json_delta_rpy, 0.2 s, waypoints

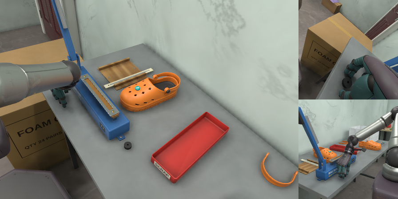R 365 12 816, 0 0 -100, 11 99 0, 39, tips 15 19 124, 24 74 126, 6 74 125, -10 40 62, -22 39 56. Camera 144 -644 1468, 54 47 -70, 73 -68 9

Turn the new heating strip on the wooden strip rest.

{"arm": {"position": {"x": 0.0, "y": 0.3, "z": 10.5}, "thumb": {"thumb_x": 0.2, "thumb_y": -0.1, "thumb_z": 0.0}, "index": {"index_x": -1.0, "index_y": 0.0, "index_z": 0.0}, "middle": {"middle_x": 0.0, "middle_y": -0.3, "middle_z": 0.1}, "ring": {"ring_x": 0.0, "ring_y": 0.0, "ring_z": 1.7}, "little": {"little_x": 1.0, "little_y": -1.0, "little_z": 3.0}}}
